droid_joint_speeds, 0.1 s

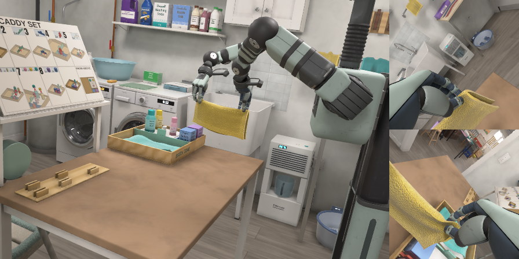R joints 124 17 1 64 -46 -52 -55, 584 -193 235, 0 -1 -100, 17 99 -1, 0, tips 15 38 102, 19 50 105, 1 45 103, -8 36 47. L joints 122 0 66 93 22 -27 -75, 385 -163 233, 0 1 -100, 17 99 1, 0, tips 13 -37 102, 18 -50 105, 3 -50 105, -10 -44 102. Torso joints 750. Base. Camera 245 1218 480, 23 -94 -25, -96 -27 12

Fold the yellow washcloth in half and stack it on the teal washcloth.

[0.01, 0.01, -0.01, 0.02, -0.01, 0.01, -0.01, 1.00, 0.000, 0.000, 0.000, 0.000, 0.000, 0.000, 0.000, 0.000, 0.000, 0.000, 0.000, 0.000, 0.00, -0.01, 0.01, 0.00, 0.00, 0.00, 0.01, 1.00, 0.000, 0.000, 0.000, 0.000, 0.000, 0.000, 0.000, 0.000, 0.000, 0.000, 0.000, 0.000, 0.000, 0.197, 0.058, 0.02]
